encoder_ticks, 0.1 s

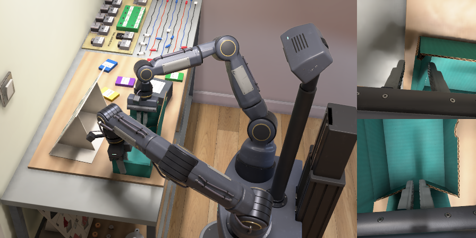R joints 4 35 28 78 -19 75 -68, 515 -96 79, -4 28 -96, 100 7 -2, 10. L joints -3 48 30 62 -35 95 -141, 529 98 59, -20 2 -98, 9 -100 -4, 40. Torso joints 357. Base. Camera 178 1215 1330, 11 -74 -67, -98 -20 6
2096,2446,2368,2930,1832,2902,1277,10,2012,2599,2392,2759,1650,3134,444,40,357,0,0,2048

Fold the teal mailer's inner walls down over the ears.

2096,2450,2364,2936,1827,2898,1279,10,1989,2603,2362,2744,1673,3155,573,52,357,0,0,2048
